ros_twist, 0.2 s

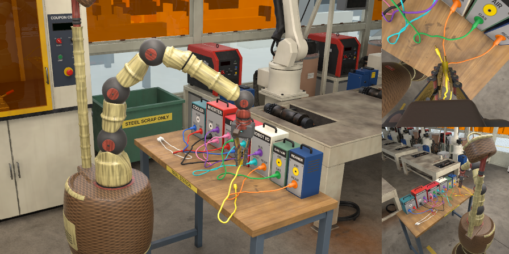R 498 -311 165, 5 5 -100, 59 -81 -2, 13. Base. Camera -619 -1742 958, 49 81 -34, 86 -51 1

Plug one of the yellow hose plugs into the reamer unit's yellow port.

twist: {linear: {x: 0.115, y: -0.136, z: -0.009}, angular: {x: -0.05, y: -0.02, z: -0.72}}
gripper: {position: 0.000}
cmd_vel: {linear: {x: 0.000, y: 0.000}, angular: {z: 0.00}}
